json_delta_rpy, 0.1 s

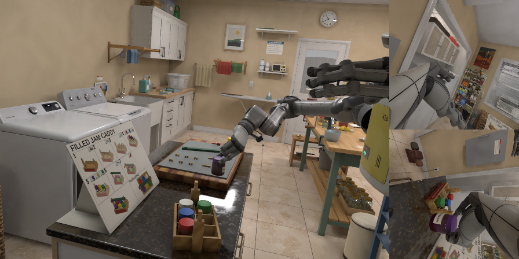R 612 -73 1109, 69 15 -71, -21 98 0, 25, tips 14 22 134, 16 78 135, 7 48 68, -11 46 61. L 391 470 1434, 87 -37 -34, -49 -78 -40, 104, tips 9 10 133, 25 -112 135, 6 -113 135, -11 -113 131. Base. Camera 498 975 1465, 20 -95 -23, -97 -23 9

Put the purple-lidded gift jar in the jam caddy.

{"right": {"position": {"x": -1.8, "y": 23.5, "z": 2.4}, "rotation": {"roll": 0.2, "pitch": 0.0, "yaw": 1.8}, "grip": 0.10}, "left": {"position": {"x": 0.0, "y": 0.3, "z": -0.1}}}
